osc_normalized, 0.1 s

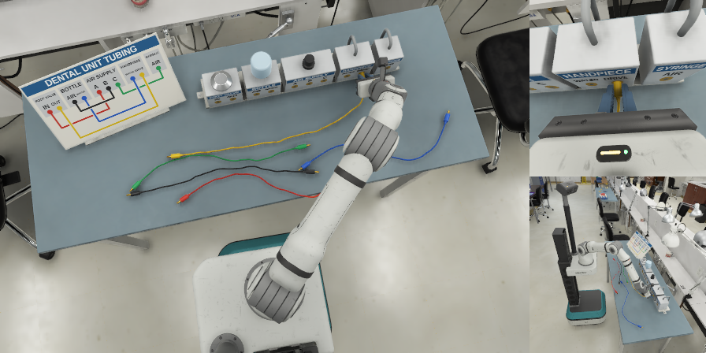R 675 -408 55, 67 5 -74, 6 -100 -1, 14. Base. Camera 109 18 1367, 21 -3 -98, -16 -99 0

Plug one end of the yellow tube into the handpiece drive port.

[0.000, 0.000, 0.000, 0.000, 0.000, 0.000, 1.00, 0.000, 0.000, 0.000]
